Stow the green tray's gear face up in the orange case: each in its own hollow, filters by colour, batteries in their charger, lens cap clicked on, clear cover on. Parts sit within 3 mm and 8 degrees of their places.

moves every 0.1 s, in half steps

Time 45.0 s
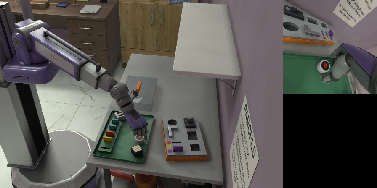C537 R498737488501600500572500430039t515507622i515586623m507536587r491532578l482532570e455681518

hold
R498512501t500502500i500496500
R498524501t500504500i500494500
R500528500i500496500
R500522500i500495500
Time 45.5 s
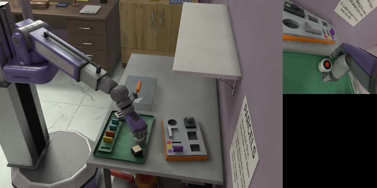C537 R498741488500600500572500430033t515510622i515581623m507536587r491532578l482532570e455684518

Rt500502500i500493500
Rt500502500
R498500501t500503500i500494500
Rt500504500i500496500
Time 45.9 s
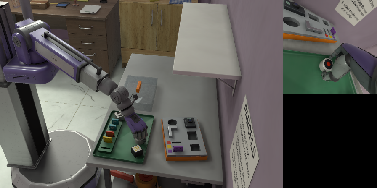C537 R498742488501600500572500430028t515513622i515575623m507536587r491532578l482532570e455685518

Rt500504500
Rt500504500i500497500
Rt500499500i500499500
Rt500506499i501495500m500499499r500499499
Rt501513497i502488498m500498496r500499496l501500497
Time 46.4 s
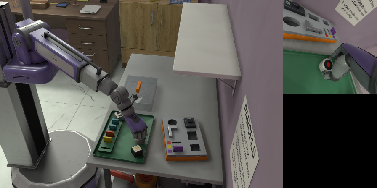C537 R498742488501600500572500430024t515515622i515572623m507536586r491532578l482532570e455685518

Rt501519496i502483497l502499496
Rm500498496r500499496
Rt501518496i502482496m500498496r500499496l501499496
Rm500498496r500499496l501499496
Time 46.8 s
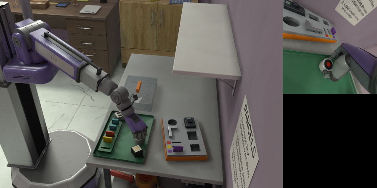C537 R498742488501600500572500430020t515517622i515571623m507534582r492530574l483531565e455685518

Rm500499496r500499496
Rm500499496r500499496l501500496
R502488504m500499496r500499496
R510472513m500499496r500499496l501500497
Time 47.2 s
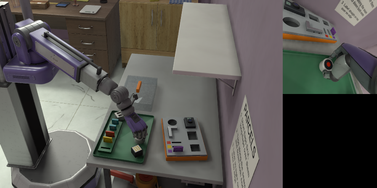C537 R498741488500600500572500430019t515517622i516571623m507532576r492529569l484530560e455685518

R524462531t502519496m500499496r500499496l500500498
R540464552500498500500
R558470566501496502500m500500497r500500496l500501499
R572474573
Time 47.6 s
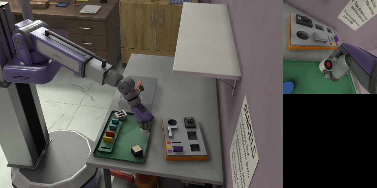C537 R507735499500600500573500431019t515517622i516571623m507532572r492528566l483531557e461679525

R583478568500496500500
R588480562m500501498r500500497
R595478548499496498500
R597480536
